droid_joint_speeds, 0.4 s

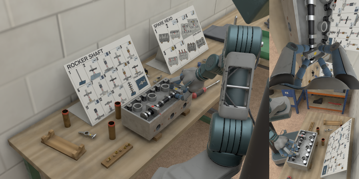R joints 132 -41 24 117 -34 10 -1, 129 -563 145, 55 -38 -74, 10 -86 51, 47, tips 0 -34 157, 32 0 157, 0 32 157, -34 0 158. Torso joints 594. Base. Camera 72 556 908, 19 -80 -57, -98 -22 -1

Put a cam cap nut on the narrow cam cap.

[-0.02, 0.02, -0.16, -0.02, -0.02, 0.16, 0.08, 0.69, 0.000, -0.006, -0.001, 0.010, 0.000, 0.000, 0.000, 0.011, 0.000, -0.007, 0.000, 0.000, 0.000, 0.000, 0.000, 0.000]
